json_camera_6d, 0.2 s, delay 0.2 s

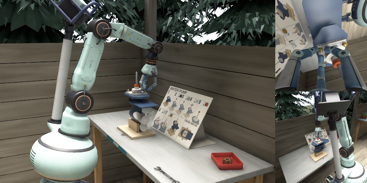R 48 -16 1670, -19 95 25, -94 -25 22, 19, tips 0 -18 147, 15 9 147, -15 9 147. Base. Camera 1313, 0 -98 -20
{"arm": {"position": [0.048, -0.016, 1.670], "rotation": [-0.272, 0.198, -0.942, -0.943, -0.249, 0.220], "gripper": 0.019, "thumb": [0.000, -0.018, 0.147], "index": [0.015, 0.009, 0.147], "middle": [-0.015, 0.009, 0.147]}, "base": [0.000, 0.000, 0.000]}

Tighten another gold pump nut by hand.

{"arm": {"position": [0.047, -0.010, 1.672], "rotation": [0.284, 0.254, -0.925, -0.952, -0.038, -0.303], "gripper": 0.020, "thumb": [0.000, -0.018, 0.147], "index": [0.015, 0.009, 0.147], "middle": [-0.015, 0.009, 0.147]}, "base": [0.000, 0.000, 0.000]}
